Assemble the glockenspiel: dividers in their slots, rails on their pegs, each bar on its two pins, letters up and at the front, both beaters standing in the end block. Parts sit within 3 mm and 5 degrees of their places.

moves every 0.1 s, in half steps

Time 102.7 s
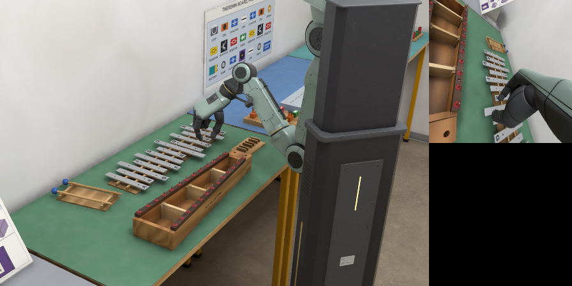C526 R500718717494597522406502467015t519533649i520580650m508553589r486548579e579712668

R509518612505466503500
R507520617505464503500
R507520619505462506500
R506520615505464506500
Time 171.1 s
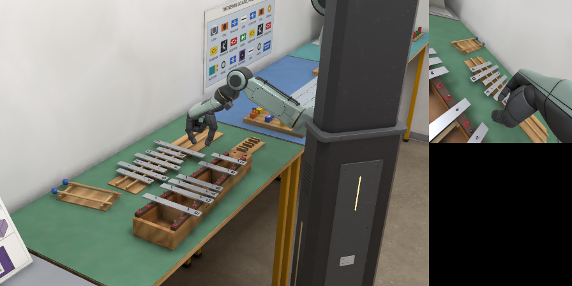C526 R494715698500600500405500533014t520533649i520580650m508552589r487549580e597682655

R479510545501566501500
R476510545501566501500
R476514545504566502500
R476516545504566502500
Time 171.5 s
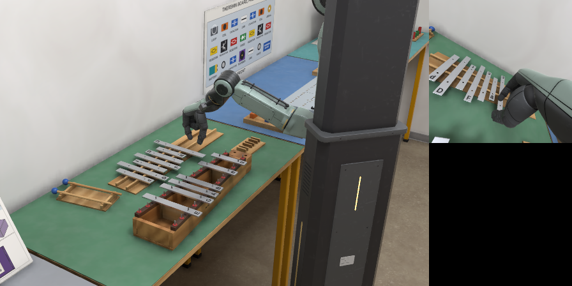C526 R489718708499600500434499575014t520533649i520580650m508552589r487549580e592683658

R475518547503568500500
R473520548503572500500
R473522548503572500500
R473522548501572499500
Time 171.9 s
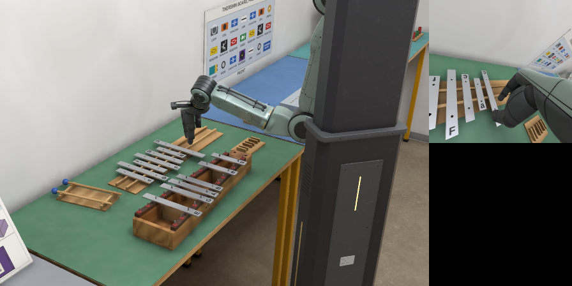C526 R483722719499600501482498598014t520533649i520580650m508552589r487549580e577682663

R474524549501570499500
R473524548501568499500
R473526545501566499500
R476526542501558499500
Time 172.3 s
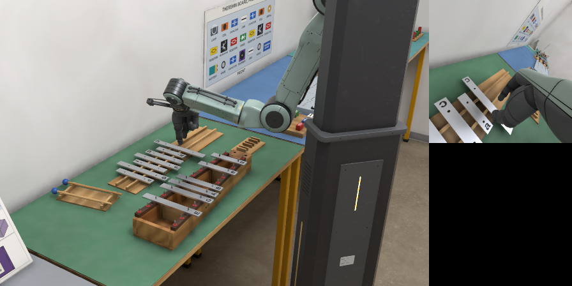C526 R477728730500600502533498594014t520533649i520580650m508552589r487549580e555677670

R481528536500548497500
R487526522501532499500
R494520511500516500500
R500510503500506500500
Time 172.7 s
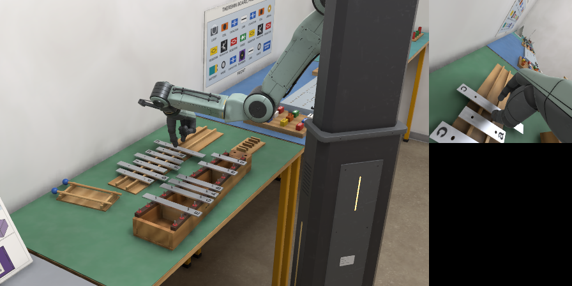C526 R475733734501600502553498585014t520533649i520580650m508552589r487549580e543671676

hold
R500500500
hold
hold
hold
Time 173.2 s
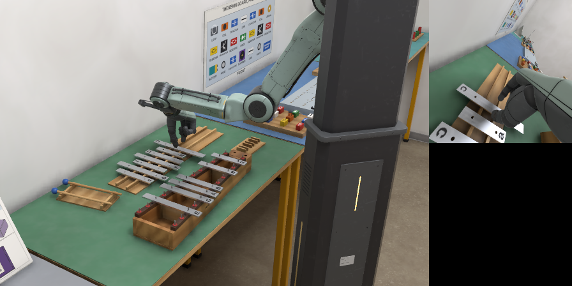C526 R475733734501600502553497585014t520533649i520580650m508552589r487549580e543671676

hold
R500508500
R500516500
R499518501
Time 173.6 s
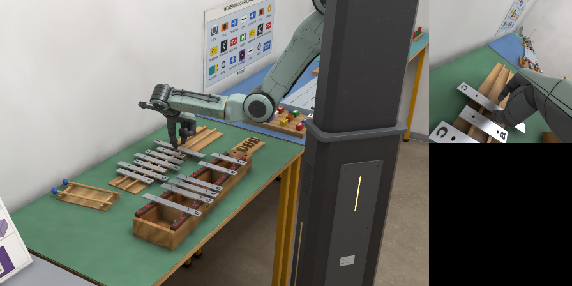C526 R475736734501600502552497585014t520533649i520580650m508552589r487549580e542671676

R500516500
R501514501
R503514503
R501510504
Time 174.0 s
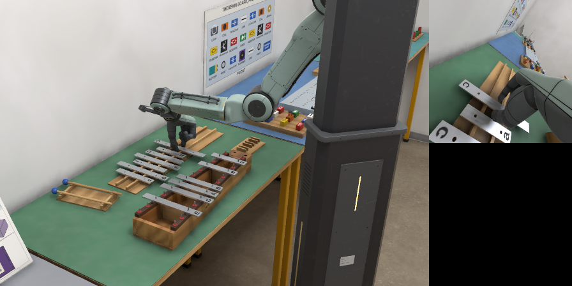C526 R475739735501600502552497585014t520533649i520580650m508552589r487549580e542671676

R503508503
hold
hold
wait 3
Rt500504500i501496500
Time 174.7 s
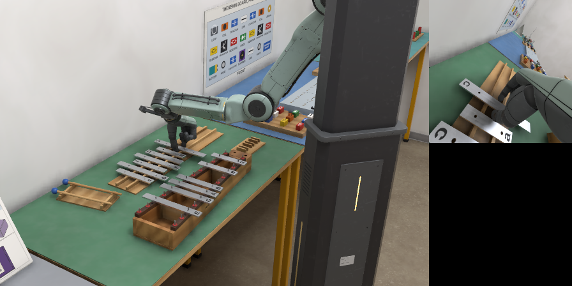C526 R475739735501600502552497585014t520533649i520580650m508552589r487549580e542671676

Rt500505500i501494500
Rt500505500
Rt500502500i500494500
Rt500503499i500496499
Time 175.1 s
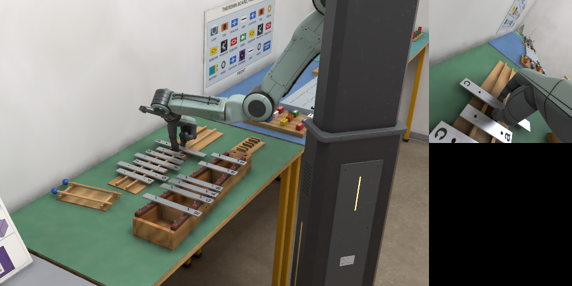C526 R475739735501600502552497585009t520535649i521575651m508552589r487549580e542671676

Rt500507498i501493498m500500497r500500497
Rt501511497i502490497m500499496r500500496
hold
Rt501512497i501490497m500500496r500500497
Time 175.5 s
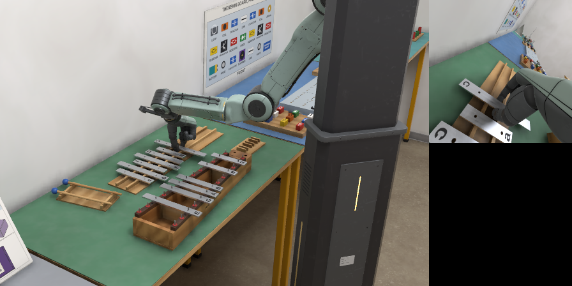C526 R475740735501600502552497585008t520536649i521575650m508551586r487549576e542671676

Rm500500496r500500497
Rm500500496r500500497
Rm500500496r500501497
Rm500500496r500501497
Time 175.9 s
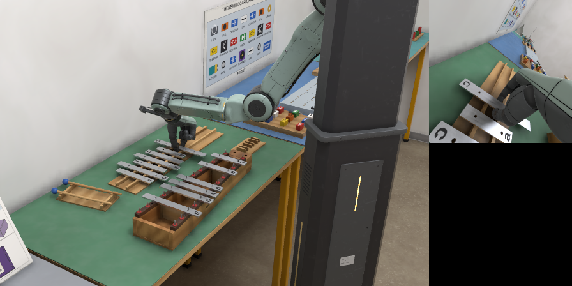C526 R475740735501600502552497585008t519536649i521574650m509552581r487549572e542671676

R500490500
R500470500m500501497r500501497
R498456486500492500500
R497452460500474500500
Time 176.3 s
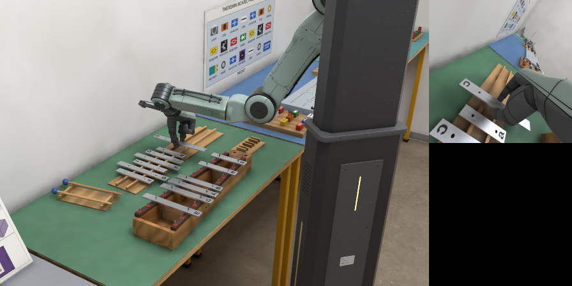C526 R474732732501600502548497588008t519537649i521575650m509553577r486551569e544672675

R494458433500456500500m500501498r500501498
R491462412500442500500
R491466399500434500500
R489472395500430500500
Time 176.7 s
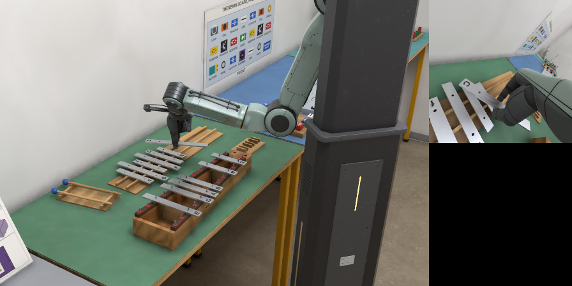C526 R473724713500600503505497600008t519537649i521575650m509553576r486551567e558678666

R489474395500428500500
R488476393497428500500
R490478392497428500500
R490480392499428501500
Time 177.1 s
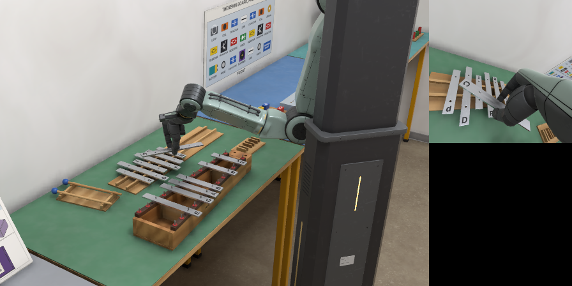C526 R471719689499600503452497588008t519537649i521575650m509553576r486551567e572681661

R490482392499428501500
R490482392497428500500
R491484390497428500500
R491488390497428500500
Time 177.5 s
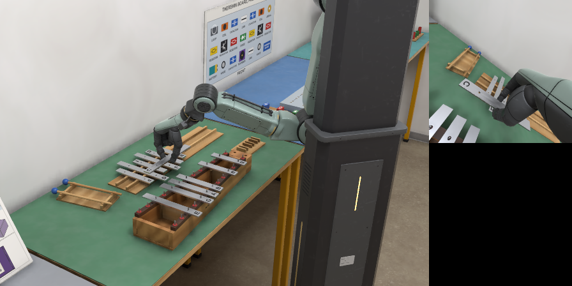C526 R469715665498600502413498550008t519537649i521575650m509553576r486551567e580682660

R491490390497428500500
R493492389497428500500
R494494391497428500500
R493494389496428501500
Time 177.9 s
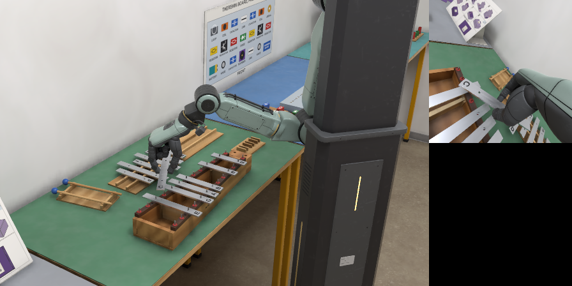C526 R467713640498600501400498497008t519537649i521575650m509553576r486551567e580682659

R494496388496428501500
R494500388497428500500
R494504388497428500500
R495506389497428500500
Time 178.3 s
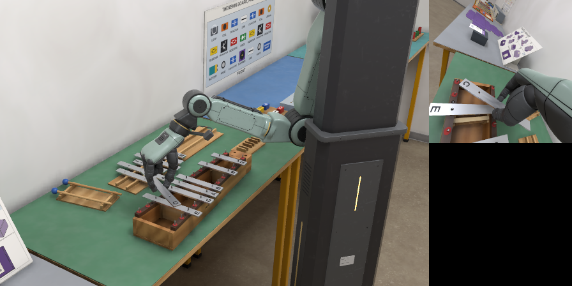C526 R466714616498600500417498445008t519537649i521575650m509553576r486551567e572681657

R497510394497432500500
R496516405497440500500
R497520428497454500500
R498524459497472500500
